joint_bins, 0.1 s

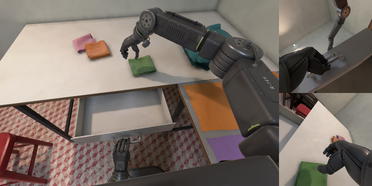R joints 83 24 -80 69 93 -62 -28, 625 -46 901, 5 -8 -100, 37 93 -5, 37, tips 13 15 104, 18 64 105, 3 64 105, -10 65 102, -23 66 92. L joints -6 26 -76 91 -122 -79 128, 292 17 712, 94 -25 -25, -26 0 -97, 0, tips 13 -35 104, 18 -42 105, 4 -37 103, -11 -38 103, -23 -41 92. Torso joints 642. Base. Head -9 54. Camera 128 -11 1302, 57 -9 -81, -15 -99 0

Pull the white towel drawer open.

128 128 128 128 128 128 128 118 128 128 128 128 128 128 128 128 128 128 128 128 128 128 128 126 128 129 128 126 128 128 0 128 128 128 128 128 128 128 128 128 128 128 128 128 128 128 128 128 128 128 128 128
